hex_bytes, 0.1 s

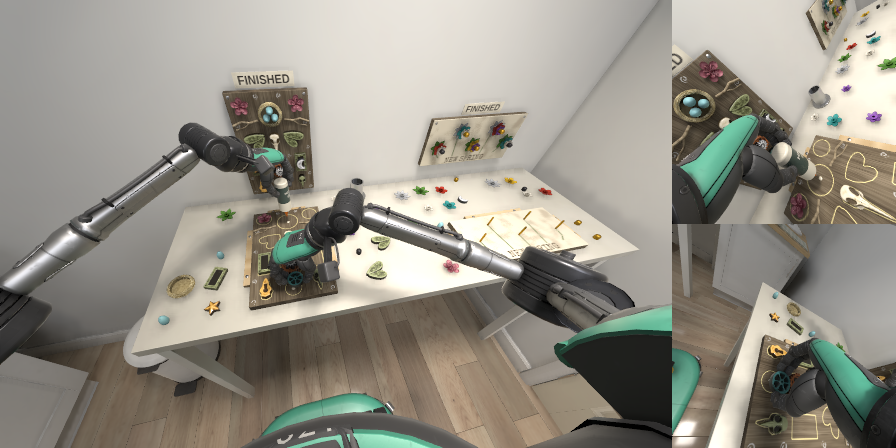R -84 440 258, 0 100 -2, -100 0 9, 31, tips 14 24 125, 24 69 125, 6 70 125, -10 41 60, -22 40 55. L -137 352 470, 9 98 16, -47 18 -87, 28, tips 16 -25 124, 24 -68 125, 6 -68 125, -10 -43 56, -22 -42 51. Base. Head -12 42. Camera 498, 1 72 69, 100 -2 0

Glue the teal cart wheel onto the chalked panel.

81181380C800800800D46800800800800800800800800800800800800800800800800800800800800800DD77E4801801800800800800800800800800800800800800800800800800800
